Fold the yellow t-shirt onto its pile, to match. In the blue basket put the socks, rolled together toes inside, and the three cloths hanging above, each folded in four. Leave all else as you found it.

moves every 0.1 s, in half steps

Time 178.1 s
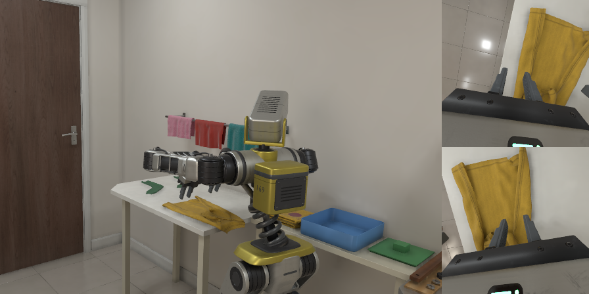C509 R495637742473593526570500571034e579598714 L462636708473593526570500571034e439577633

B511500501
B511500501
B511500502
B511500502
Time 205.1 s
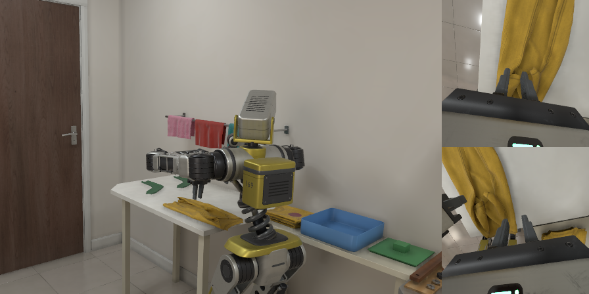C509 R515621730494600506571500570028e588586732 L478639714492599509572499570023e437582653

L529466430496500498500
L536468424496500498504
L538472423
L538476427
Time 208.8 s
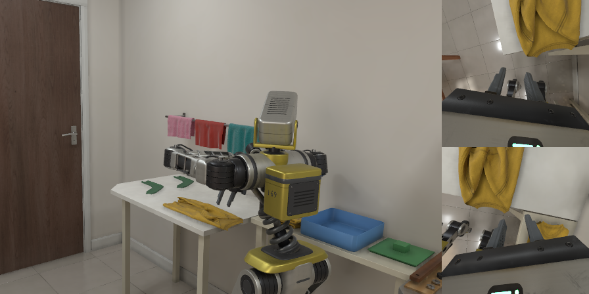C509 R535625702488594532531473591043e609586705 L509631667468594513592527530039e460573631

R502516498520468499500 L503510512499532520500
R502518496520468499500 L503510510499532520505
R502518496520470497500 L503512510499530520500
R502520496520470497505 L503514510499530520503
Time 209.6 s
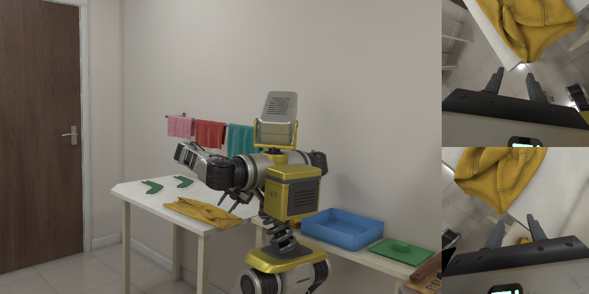C509 R535633701471582549488446583053e617589703 L510637671451582530583554486052e470570637

R500526496520468499500 L503520508499530520500
R500528494520468497503 L505520508499532520503
R500530494520470497500 L503522508499532520500
R500532494520470497500e523504492 L503522508499532520500
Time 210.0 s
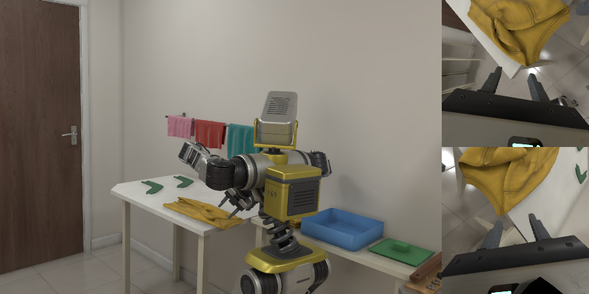C509 R535640700460575553469434569056e622592701 L511641673447575540568566468055e475570639

R500532494520468497500 L505524508499532520500
R498532494520468499506 L505526508499530520506
R500536494520474501500 L504528506501526520500
R500538496522478506503 L502530506506522521503
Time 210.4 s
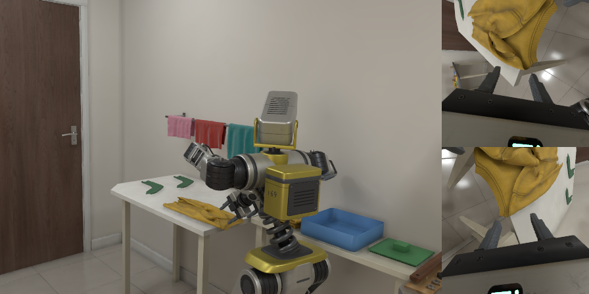C509 R535647698449566555456425550065e627594698 L512647675446567552549575455064e480571642

R500544496521488512500 L504540504512514521500
R498550496519496517500 L504550502517504519500
R498546498517498517500 L504546500517500517500e524578502
R498536498513500513500 L502536500513500513500e505582492
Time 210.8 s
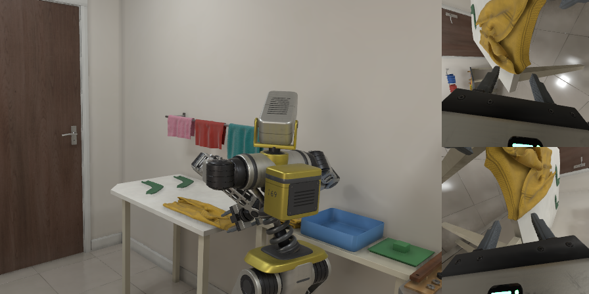C509 R535657698440553560463415538065e629602694 L512656675440552561537585463064e488582644

R496524502508500507500 L496528500508500507500e497552492
R494516506 L494518506e492526493
R491516511 L489516509e488518493
R487516513 L487516513e483520491
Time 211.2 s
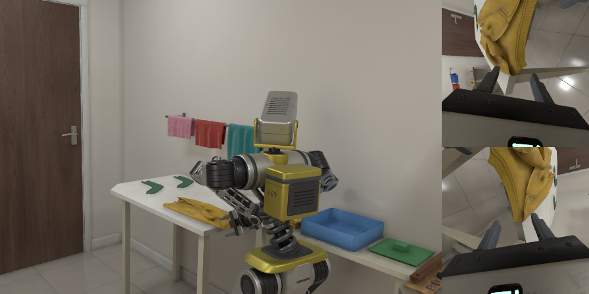C509 R533661699439550561465413536065e627605694 L511661677439550562535587465064e486590642

R485510515 L485512515e483518491
R483504517 L485506517e480508493
R480500521 L480500521e479510490
R480498521 L480498521
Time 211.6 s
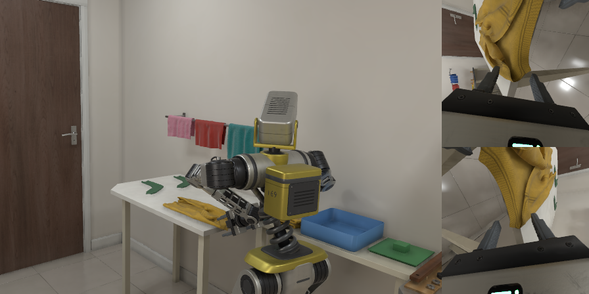C509 R529662703439550561465413536065e624605695 L507662681439550562535587464064e482593640

R485496515 L485496515
R491492509500500500491 L491492509500500500491
R496482506 L496484506
R498474504500500500493 L496474504500500500489
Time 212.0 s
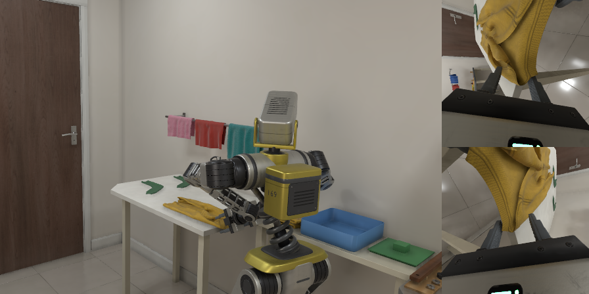C509 R528659705439550561465413536049e623604696 L505659683439550562535587464048e480591640

R498472502 L498470502
R496472504500500500495 L498472502500500500495
R494478506 L494478506
R493488508 L491486509
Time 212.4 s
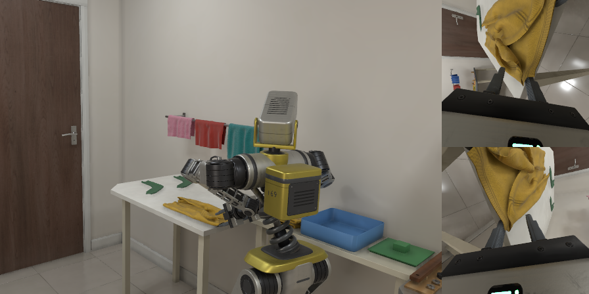C509 R527654706439550561465414536044e624602696 L504654684439550562535587464043e478588640

R491494509 L491496509
R491498509 L491500509
R494500506 L494500506
hold
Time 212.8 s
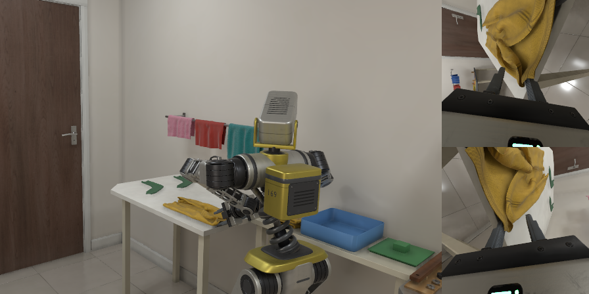C509 R525653707439550561465413536044e623602697 L503654685439550562535587464043e477587639

R500500500
hold
R500500500500500500491 L500500500500500500492
R502504500 L500502500
R502506498500500500486 L502506500500500500492
R502508498 L502508498
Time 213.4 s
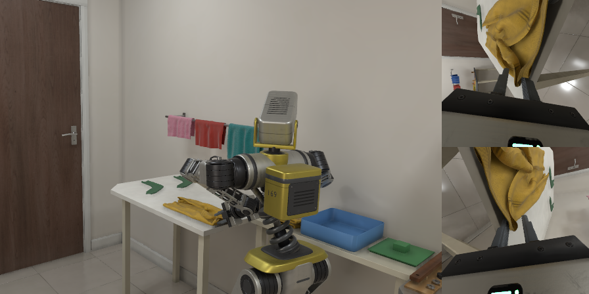C509 R526654707439550561465413536028e623602697 L503654685439550562535587464028e477587639

R502506498500500500493 L502506498500500500493
R502506498 L502506498
R502506498500500500493 L502508498500500500493
R502508498e496498504 L502508498
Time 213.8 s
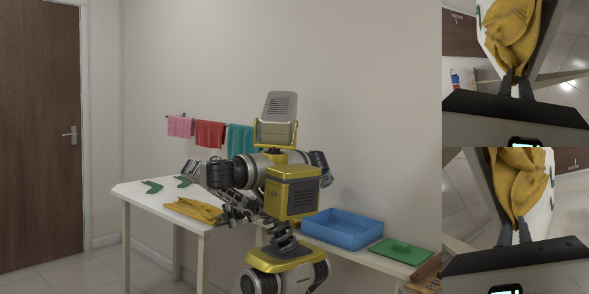C509 R526655707439550561465413536014e623602696 L503655685439550562535587464014e477588639

R500506498500500500493e496498504 L502506498500500500493
R500506500500500500493 L500506498
R502506500500500500495 L500506498500500500495
R502506498
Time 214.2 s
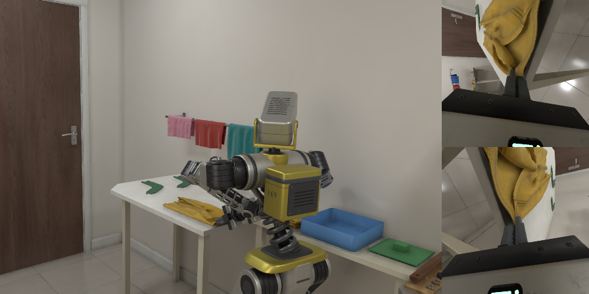C509 R526657707439550561465413536003e622603697 L503657684439550562535587464003e478589639

L502502500
hold
L500502500
hold
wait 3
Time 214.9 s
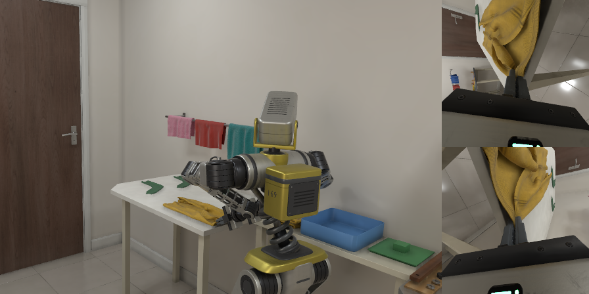C509 R526657706439550561465413536003e622603697 L503657684439550562535587464003e478590639

R502492498496500496500 L502490498496500496500e496484502
R504480496493500491500 L504480494493500491500
R506468494489500487500 L507468492487500487500
R507462490485500485500 L507462490483500485500
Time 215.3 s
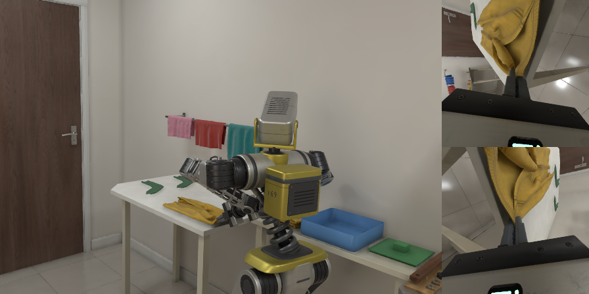C509 R527653706442556559460417540003e623599698 L504654683442556559540583460003e475586639

R509460489481502483500 L509458489483500483500
R511460487481502483500 L511458487483500483500
R513458487483500483500 L513458487483500485500
R513458487483500483500 L513458485481500485500
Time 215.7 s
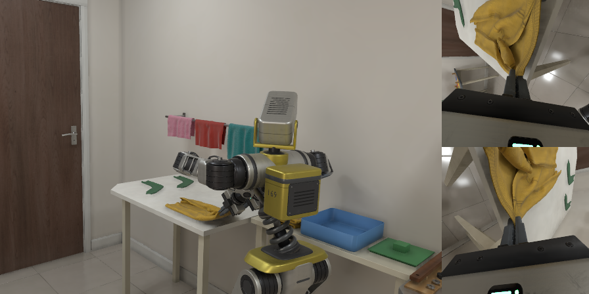C509 R529645703450570551451429550003e623591700 L507644681450570551549571450003e469579637

R513458485481500483500 L513458485483500483500
R513458483481500483500 L513460483483500483500
R515458483483500483500e496482504 L515458483483500483500e485474491
R515458481483500483500e491460507 L515458483481500485500
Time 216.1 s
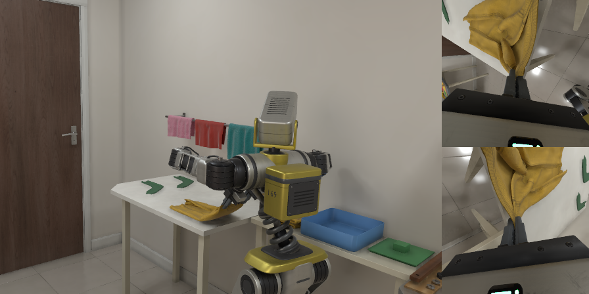C509 R532635700459581542443442558003e622585702 L510635677460582542557558442003e465574634

R517460481481500483500e489452507 L515456483481500485500
R515456485481500483500e491454507 L513456483483498483500
R513456485481500483500 L513456485483498483500
R511454487483500483500 L511454487483500483500
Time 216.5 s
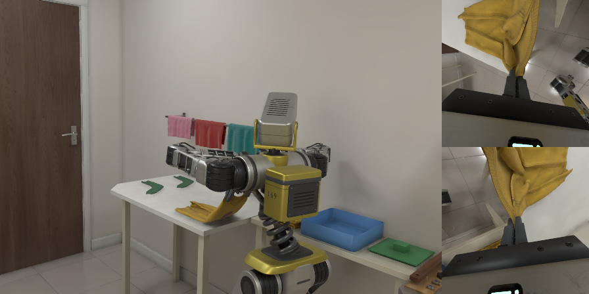C509 R536626696470591530436458565003e620575703 L513626673470591530564542436003e462571632

R509450487483500483500 L509450489483500483500
R509452487483500483500 L509452489483500485500
R509456491483500485500 L509456491483500485500
R507460492485500487500 L509460493485500487500e494484496
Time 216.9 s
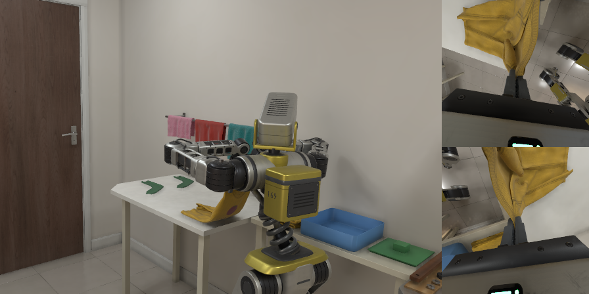C509 R538616694481596519432473569003e617569704 L515616671482597519568526431003e460568630

R505466492489500489500 L504466494489500489500e498474496
R504474494493500491500 L504474496493500491500e498478496
R504488498 L502488496e498486496
R500496500498500498500 L502496500498500498500e498494498
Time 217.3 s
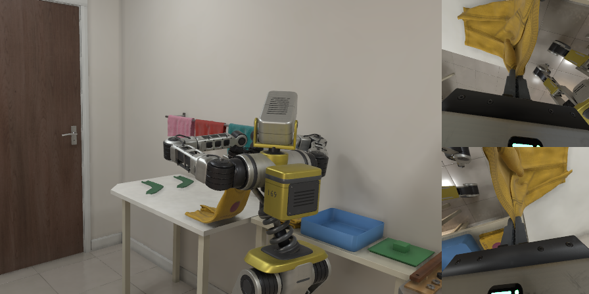C509 R539610693487598513431482570003e615566704 L516610670488598513569518430003e459564629

R500500500 L500500500
hold
hold
hold
L500502500
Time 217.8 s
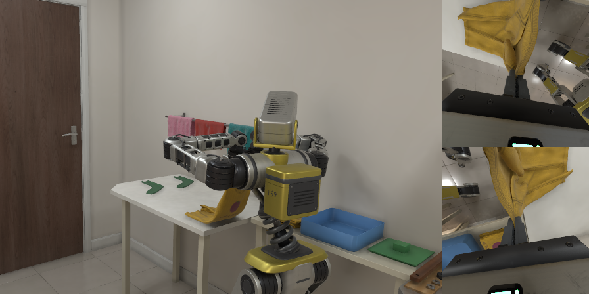C509 R539610693488598513431482570003e614566704 L516610670488598513569517430003e459563629

R500500502
hold
hold
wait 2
B505500500
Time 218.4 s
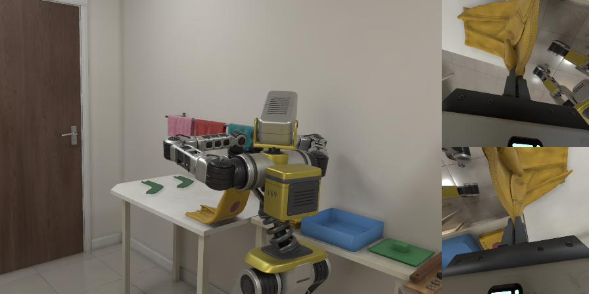C509 R539610693488598513431482570003e615566704 L516610670488598513569517430003e459564629

B517500500
R498502502 B533500500
B544500500
B547500500
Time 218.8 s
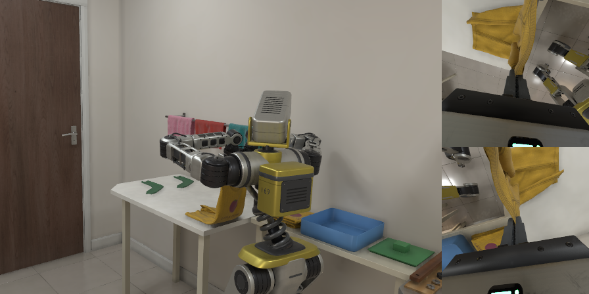C509 R532610703488598513431482570003e608566714 L509610680488598513569518430003e453564639

B541500500
B528500500
hold
hold
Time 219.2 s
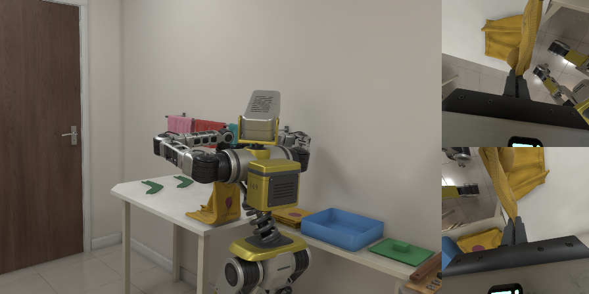C509 R525611714488599512431483570003e601566725 L502611691488599512569517430003e446564650

L502498496
hold
hold
hold
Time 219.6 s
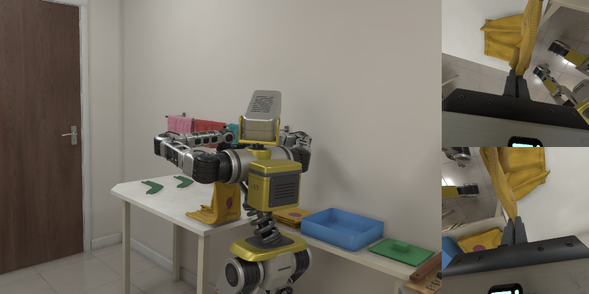C509 R525610713488598513431482570003e601566724 L503610690488598513569517430003e446564649

hold
hold
hold
hold
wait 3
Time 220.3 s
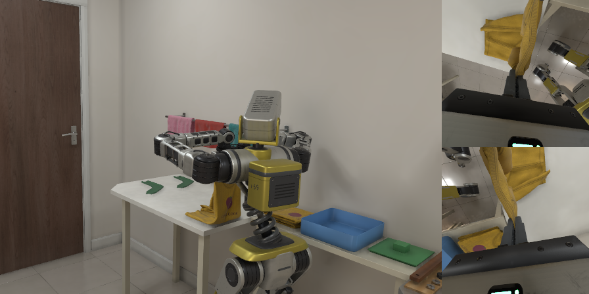C509 R525610713488598513431482570003e601566724 L503610690488598513569517430003e446564649

hold
hold
R492506503498500498500 L492506503498500498500
R482514505496500496500 L481514507496500496500
R469522508492500493500 L469522510492500493500
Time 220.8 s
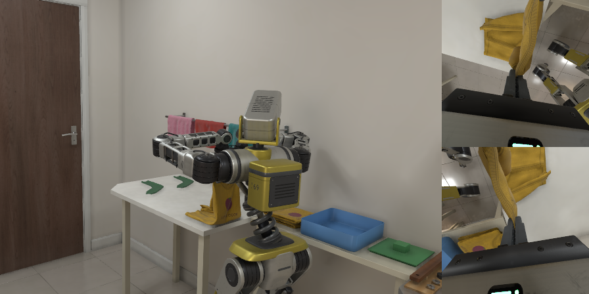C509 R523612714490599511430485570003e599566725 L500612691490599511570515430003e445565649

R463526511491500491500 L463526511492500493500
R463530513491500491500 L463528513491500491500
R465530515492500493500 L465530515491500491500
R469530518492500493500 L467532518493500491500
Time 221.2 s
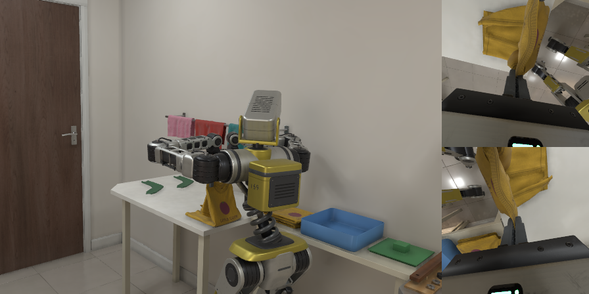C509 R515619717496600504430494571003e589569726 L492619694496600504570505429003e441570645

R470530520493500491500 L470532520492500493500
R472532522493500491500 L472532522492500493500
R474534524492500493500 L472532524492500493500
R474534524494500496500 L472534522492500493500
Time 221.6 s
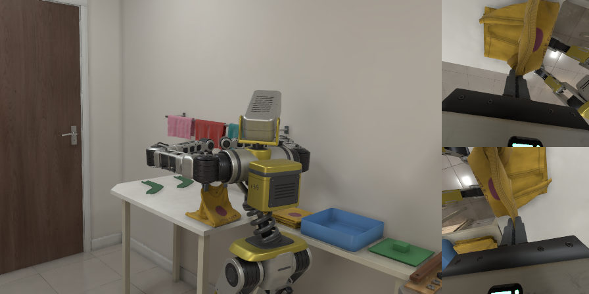C509 R509626721502600498430502571003e581572726 L486625699501600498570498429003e440575645

R472534522494500494500 L474534522494500494500
R472534522492500493500 L474534522494500494500
R474534522492500493500 L474534524494500494500
R476534522494500494500 L476536524492500493500
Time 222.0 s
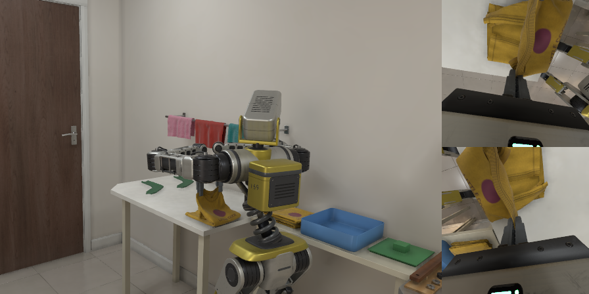C509 R503633726507600493430510571003e573576726 L481633704506600493570491429003e440579645

R476536522494500494500 L476536522492500493500
R476536522494500494500 L474536520492500493500
R474536522494500494500 L474536522494500494500
R474536520494500494500 L476536522494500494500
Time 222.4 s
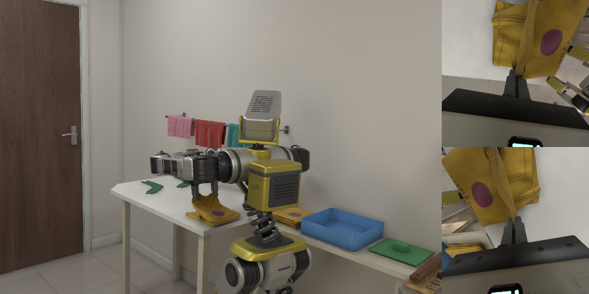C509 R498641731512599488430517570003e563580723 L475641708512599488569483430003e443584647

R476536520492502493500 L476536520494500494500
R478534520494500494500 L479534518494500494500
R481530519496500496500 L481530517494500496500
R485524513496500496500 L485524515496500496500
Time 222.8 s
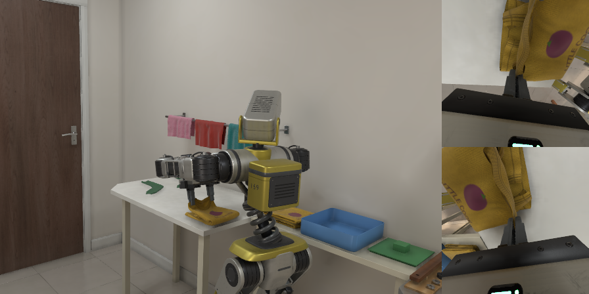C509 R494648735516597484432523569003e552584718 L471648712516597484568477431003e448587650

R489518509 L489518511
R494510506 L494510506498500498500
R498504502500500500500
L502500500500500500500
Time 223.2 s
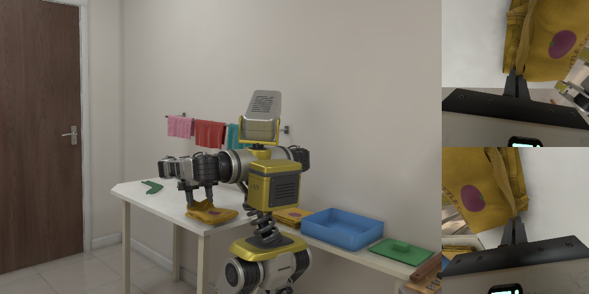C509 R493649736517597483432524569003e548585716 L470650713517597483568476431003e451589652

hold
hold
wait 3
L500498498
hold
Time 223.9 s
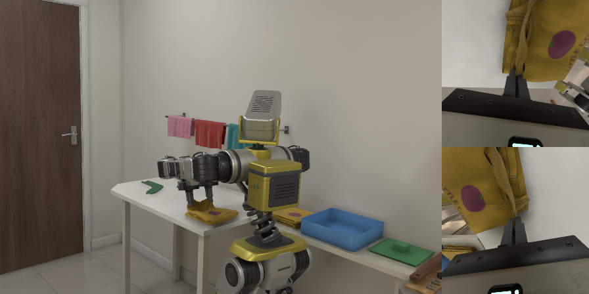C509 R493649736517597483432524569003e548585716 L470649713517597483568476431003e450588652

hold
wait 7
R500506500 L498508502
R498514500 L496514504
R496518502498500500500 L496518504498500500500
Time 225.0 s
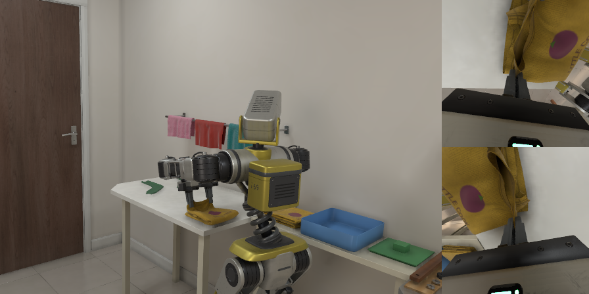C509 R492651736517597483432524569003e548586715 L469651713517597483568476431003e451589652

R496518504498500498500 L496518504
R496518504498500498500 L496518502498500498500
R496516502498500498500 L496518502
R498510500
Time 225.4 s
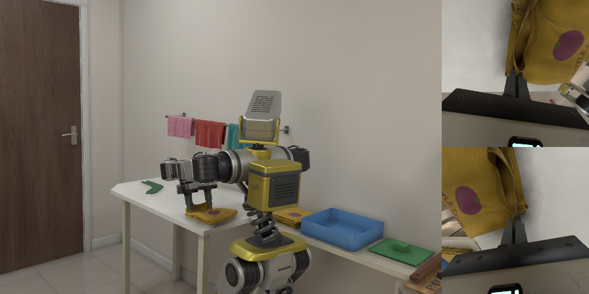C509 R492654736518597481432526569003e544588712 L469655714518597482568474431003e453591653

hold
R500502500 L500500500
hold
R498502502500500500510 L498500500500500500510
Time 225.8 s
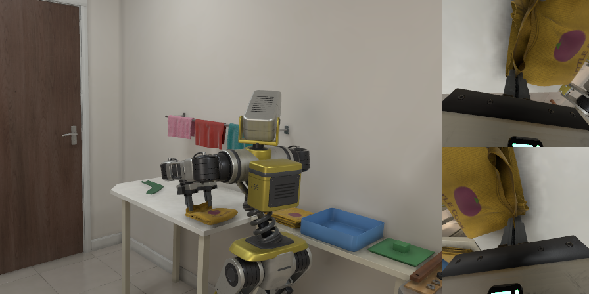C509 R492655736518596481432526569003e543588712 L469655714518597482568474431003e453591653

R496502506502500502500 L496500504
R491500509504500502515 L491498507502500502516
R489496511506500504500 L489496511504500504500
R487492511508500507509 L489492511506500506508
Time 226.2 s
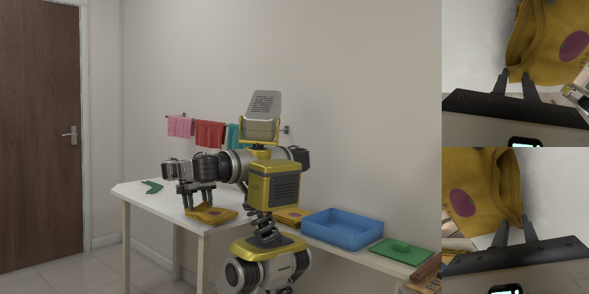C509 R490655738516597483432523569028e542588711 L467655715516597483568476431029e454591654

R489486511508500507500 L489486511508500507500
R491480511508500507500 L491478509508500507503e486480497
R493470508507500509500e526476522 L493470508507498509500
R498458504509500511507 L498460502509500509504
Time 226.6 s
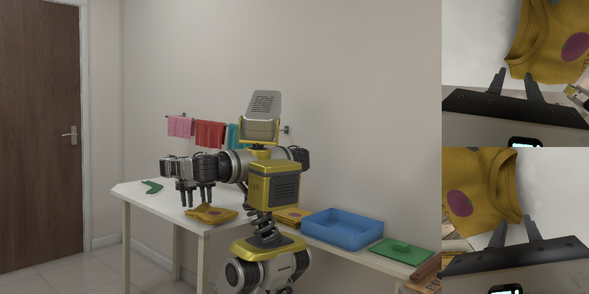C509 R488652740512599488431517570037e545585714 L465651717512598487569483430040e451587653

R509444493511500511500 L507444490511500511500
R517432481513500513500 L515432481513500513500
R519446483509500511500 L515448483511500511500
R511476493 L507478492
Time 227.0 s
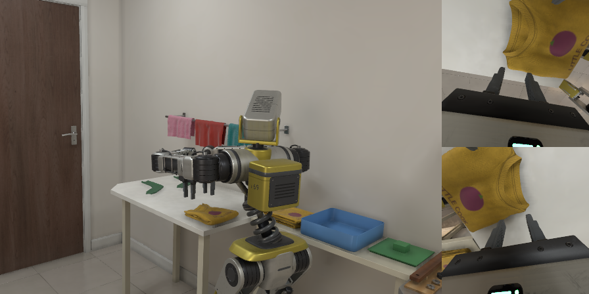C509 R491638738502600498430503571044e559578722 L468638715502600497570496429044e444581648

L500498500
hold
R500502498500500500518 L502500498500500500518
R517514487 L523512488
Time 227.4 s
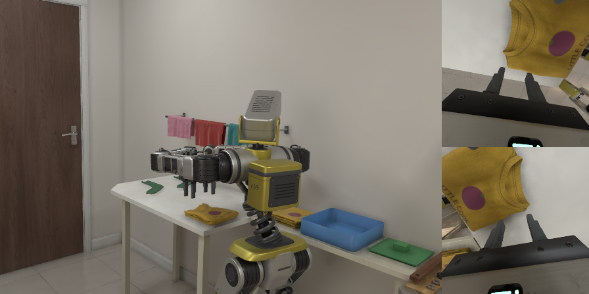C509 R491638737502600497430503571061e560578722 L468638715502600498570497429052e443581648

R540530469502500502519e553508516 L548530475502500502528
R553544460504500502500e565512517 L561546466
R551552460504500502510e555516512 L557552466502500502509
R541560463 L545560465502500502500e498526494
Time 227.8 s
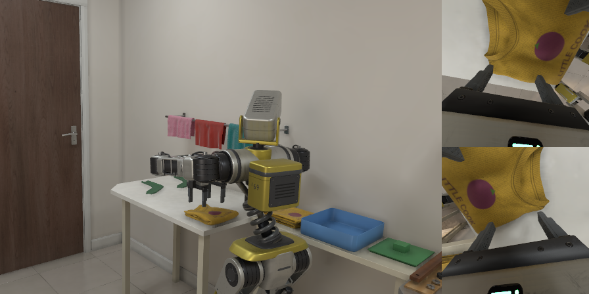C509 R500647730501600500430500571090e571581725 L479646708501600499571499429089e443585647

R535564466 L536564469e500526494
R524548478 L524548478
L511522489
R500502498
